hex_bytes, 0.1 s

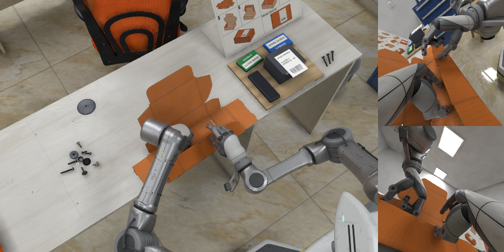R 68 1238 624, -54 49 69, -20 -87 45, 18, tips 16 31 132, 16 83 136, 7 47 80, -11 44 72. L -43 1279 587, -10 99 -7, -76 -12 -64, 30, tips 13 -18 134, 16 -82 135, 7 -47 81, -11 -44 72. Base. Camera 1302, -1 88 47, 100 1 0

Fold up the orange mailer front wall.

80482D7D6800800800A4D7F37DA8008008008008008008008008008008008008008008008009BF80080080080B7F2800800800800800800800800800800
